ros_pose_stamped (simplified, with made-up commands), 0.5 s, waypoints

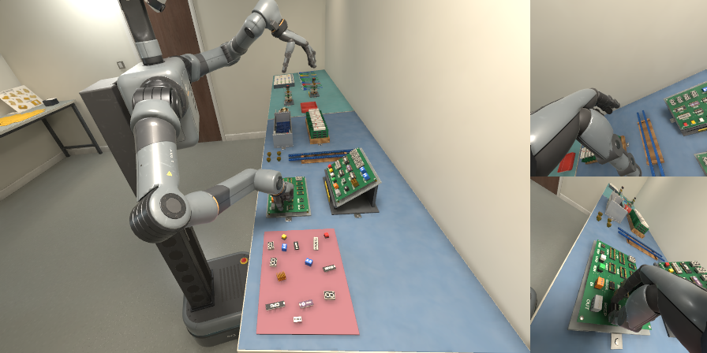R 369 -175 890, 1 3 -100, 62 79 3, 4, tips 16 31 124, 24 58 125, 6 45 64, -13 42 57. L 551 95 1322, 0 0 -100, -100 0 0, 96, tips 17 13 122, 29 -106 123, 6 -107 125, -18 -107 121. Base. Camera 221 -877 1509, 11 82 -56, 97 -22 -12
right_pose: {position: {x: 0.3686, y: -0.1755, z: 0.8898}, orientation: {x: 0.327, y: 0.945, z: 0.016, w: 0.002}}
right_gripper: {position: 0.0043}
right_thumb: {thumb_x: 0.0161, thumb_y: 0.0305, thumb_z: 0.1243}
right_index: {index_x: 0.0244, index_y: 0.0577, index_z: 0.1254}
right_middle: {middle_x: 0.0056, middle_y: 0.0449, middle_z: 0.0639}
right_ring: {ring_x: -0.0135, ring_y: 0.0421, ring_z: 0.0569}
left_pose: {position: {x: 0.5510, y: 0.0950, z: 1.3224}, orientation: {x: 0.707, y: -0.707, z: 0.000, w: 0.000}}
left_gripper: {position: 0.0960}
left_thumb: {thumb_x: 0.0169, thumb_y: 0.0127, thumb_z: 0.1220}
left_index: {index_x: 0.0291, index_y: -0.1060, index_z: 0.1235}
left_middle: {middle_x: 0.0056, middle_y: -0.1069, middle_z: 0.1246}
left_ring: {ring_x: -0.0180, ring_y: -0.1070, ring_z: 0.1210}
base: {forward: 0.0000, left: 0.0000, turn_left: 0.000}

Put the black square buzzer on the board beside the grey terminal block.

right_pose: {position: {x: 0.3682, y: -0.1762, z: 0.8968}, orientation: {x: 0.328, y: 0.945, z: 0.015, w: 0.002}}
right_gripper: {position: 0.0118}
right_thumb: {thumb_x: 0.0165, thumb_y: 0.0262, thumb_z: 0.1240}
right_index: {index_x: 0.0256, index_y: 0.0652, index_z: 0.1251}
right_middle: {middle_x: 0.0056, middle_y: 0.0439, middle_z: 0.0694}
right_ring: {ring_x: -0.0135, ring_y: 0.0406, ring_z: 0.0619}
left_pose: {position: {x: 0.5513, y: 0.0947, z: 1.3224}, orientation: {x: 0.707, y: -0.707, z: 0.000, w: 0.000}}
base: {forward: -0.0001, left: 0.0000, turn_left: 0.000}
